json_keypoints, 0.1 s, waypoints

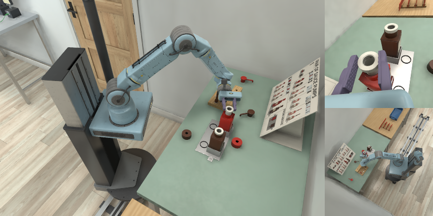R 588 -25 174, 4 -98 -17, -100 -5 4, 36. Base. Camera 434 -776 925, -14 68 -72, 99 15 -4
{"arm": {"points": [582.8, 93.1, 194.8, 615.6, -23.6, 172.9, 559.7, -26.3, 175.1]}, "base": [0.0, 0.0, 0.000]}

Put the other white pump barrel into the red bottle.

{"arm": {"points": [583.1, 93.2, 176.7, 622.5, -23.2, 154.4, 553.4, -26.6, 157.1]}, "base": [0.0, 0.3, 0.001]}
